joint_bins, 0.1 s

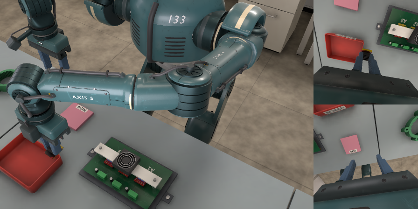R joints 131 58 -111 130 -65 87 68, 324 -208 138, 1 1 -100, -1 -100 -1, 62. L joints 104 1 -96 64 105 -90 62, 513 -45 113, 2 -3 -100, 1 100 -3, 17. Torso joints 260. Base. Camera 730 391 733, -56 -36 -75, -54 84 0

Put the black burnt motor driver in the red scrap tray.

133 143 126 131 127 137 119 144 124 113 126 108 127 130 123 0 128 128 128 128
